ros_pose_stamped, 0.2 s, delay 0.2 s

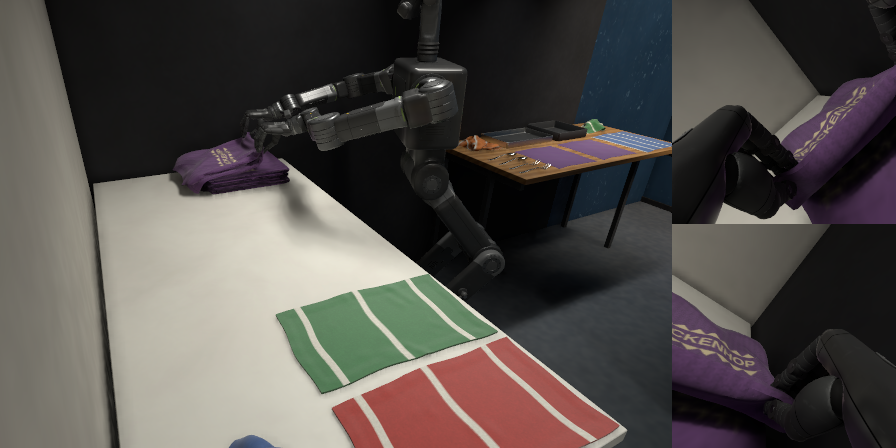R 628 -351 945, 52 12 -85, 82 19 53, 2, tips 19 31 124, 22 49 125, 2 46 126, -12 47 122, -28 49 109. L 552 -174 945, 53 3 -85, -85 -5 -53, 4, tips 9 -30 124, 22 -49 125, 3 -50 127, -12 -48 122, -27 -49 110. Base. Camera 392 1455 1442, -7 -89 -45, -100 7 2
right_pose: {position: {x: 0.6281, y: -0.3508, z: 0.9455}, orientation: {x: 0.598, y: 0.751, z: 0.218, w: 0.173}}
right_gripper: {position: 0.0016}
right_thumb: {thumb_x: 0.0187, thumb_y: 0.0310, thumb_z: 0.1239}
right_index: {index_x: 0.0218, index_y: 0.0488, index_z: 0.1252}
right_middle: {middle_x: 0.0024, middle_y: 0.0465, middle_z: 0.1256}
right_ring: {ring_x: -0.0123, ring_y: 0.0470, ring_z: 0.1219}
right_little: {little_x: -0.0281, little_y: 0.0486, little_z: 0.1094}
left_pose: {position: {x: 0.5524, y: -0.1743, z: 0.9450}, orientation: {x: -0.698, y: 0.660, z: -0.190, w: 0.201}}
left_gripper: {position: 0.0041}
left_thumb: {thumb_x: 0.0091, thumb_y: -0.0303, thumb_z: 0.1236}
left_index: {index_x: 0.0215, index_y: -0.0486, index_z: 0.1251}
left_middle: {middle_x: 0.0033, middle_y: -0.0502, middle_z: 0.1272}
left_ring: {ring_x: -0.0123, ring_y: -0.0484, ring_z: 0.1224}
left_little: {little_x: -0.0271, little_y: -0.0489, little_z: 0.1096}
base: {forward: 0.0000, left: 0.0000, turn_left: 0.000}

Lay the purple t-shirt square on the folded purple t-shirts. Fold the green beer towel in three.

right_pose: {position: {x: 0.6067, y: -0.3596, z: 0.9229}, orientation: {x: 0.599, y: 0.749, z: 0.220, w: 0.178}}
right_gripper: {position: 0.0000}
right_thumb: {thumb_x: 0.0192, thumb_y: 0.0655, thumb_z: 0.1081}
right_index: {index_x: 0.0180, index_y: 0.0281, index_z: 0.1152}
right_middle: {middle_x: 0.0055, middle_y: 0.0371, middle_z: 0.1202}
right_ring: {ring_x: -0.0123, ring_y: 0.0473, ring_z: 0.1220}
left_pose: {position: {x: 0.5303, y: -0.1834, z: 0.9218}, orientation: {x: -0.694, y: 0.662, z: -0.195, w: 0.205}}
left_gripper: {position: 0.0000}
left_thumb: {thumb_x: 0.0198, thumb_y: -0.0656, thumb_z: 0.1082}
left_index: {index_x: 0.0182, index_y: -0.0281, index_z: 0.1149}
left_middle: {middle_x: 0.0051, middle_y: -0.0371, middle_z: 0.1199}
left_ring: {ring_x: -0.0121, ring_y: -0.0472, ring_z: 0.1218}
